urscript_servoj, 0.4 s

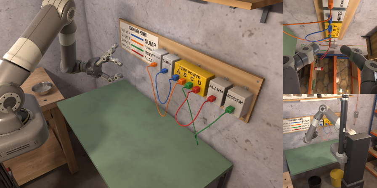R joints -25 51 27 113 131 -137 32, 582 172 362, 74 -68 -1, -1 -3 100, 44, tips 0 -35 175, 30 125 157, 0 33 178, -30 124 157. Torso joints 984. Camera 150 -733 887, 44 70 -57, 84 -54 -1
servoj([-0.4428, 0.8984, 0.4674, 1.9769, 2.2780, -2.3874, 0.5604])
rq_move(181)
set_thumb([0.000, -0.035, 0.175])
set_index([0.030, 0.125, 0.157])
set_middle([0.000, 0.033, 0.178])
set_ring([-0.030, 0.124, 0.157])
set_torso([0.984])

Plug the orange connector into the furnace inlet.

servoj([-0.4640, 0.8915, 0.4595, 1.9923, 2.3222, -2.3998, 0.5891])
rq_move(180)
set_index([0.030, 0.124, 0.157])
set_middle([0.000, 0.033, 0.179])
set_ring([-0.030, 0.124, 0.156])
